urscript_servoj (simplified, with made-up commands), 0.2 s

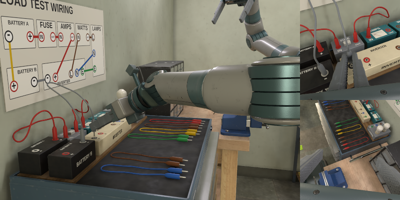R joints 117 66 -47 108 -49 105 -171, 391 -314 428, 33 55 -77, 86 -51 0, 128. L joints 102 64 -106 114 -137 39 60, 745 321 97, 83 -23 -50, -27 -96 0, 11. Torso joints 678. Base. Camera 362 1097 344, 26 -94 -20, -96 -27 -1
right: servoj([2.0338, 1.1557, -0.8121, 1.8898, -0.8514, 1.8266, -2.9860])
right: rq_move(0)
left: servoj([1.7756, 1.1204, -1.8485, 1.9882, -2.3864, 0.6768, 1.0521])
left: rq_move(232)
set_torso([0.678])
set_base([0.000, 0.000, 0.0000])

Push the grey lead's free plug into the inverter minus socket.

left: servoj([1.7438, 1.1194, -1.8442, 1.9869, -2.4271, 0.6674, 1.0768])
left: rq_move(255)
set_base([0.000, 0.000, 0.0002])
